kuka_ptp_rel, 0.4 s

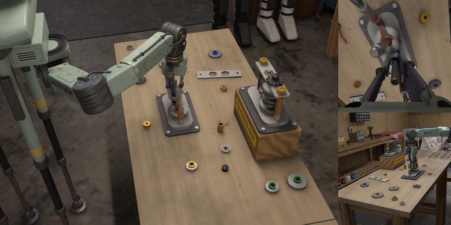R joints 72 108 -81 115 110 -91 -22, 642 -83 89, 0 0 -100, -92 39 0, 22. Torso joints 607. Base. Camera 437 -1233 1054, 11 73 -68, 98 -19 -4

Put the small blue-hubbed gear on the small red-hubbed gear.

PTP_REL {A1 -0.05, A2 -0.66, A3 -0.79, A4 0.46, A5 -0.93, A6 0.52, A7 0.25}
GRIP(11.8)
